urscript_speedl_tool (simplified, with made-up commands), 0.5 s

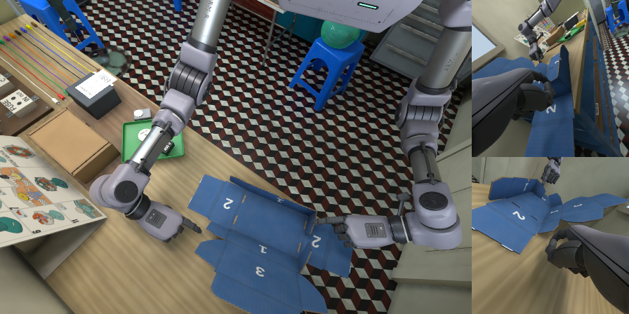R -125 685 117, 13 99 -6, 89 -14 -43, 0, tips 33 78 95, 26 110 122, 5 40 64, -11 38 58, -27 36 55. L 324 651 105, -23 97 1, 97 23 -4, 0, tips 33 -78 94, 27 -113 120, 5 -40 64, -11 -37 59, -27 -36 55. Base. Camera 1506, 5 89 45, 100 -6 0

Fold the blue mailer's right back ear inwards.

right: speedl(in_tool([0.057, 0.045, 0.008, -0.12, -0.01, 0.09]), a=5)
right: rq_move(255)
right: set_thumb([0.000, 0.000, 0.000])
right: set_index([0.000, 0.000, 0.000])
right: set_middle([0.000, 0.000, 0.000])
right: set_ring([0.000, 0.000, 0.000])
right: set_little([0.000, 0.000, 0.000])
left: speedl(in_tool([0.000, 0.000, 0.000, 0.00, 0.00, 0.00]), a=5)
left: rq_move(255)
left: set_thumb([0.000, 0.000, 0.000])
left: set_index([0.000, 0.007, 0.000])
left: set_middle([0.000, 0.000, 0.000])
left: set_ring([0.000, 0.000, 0.000])
left: set_little([0.000, 0.000, 0.000])
set_base([0.000, 0.000, 0.000])
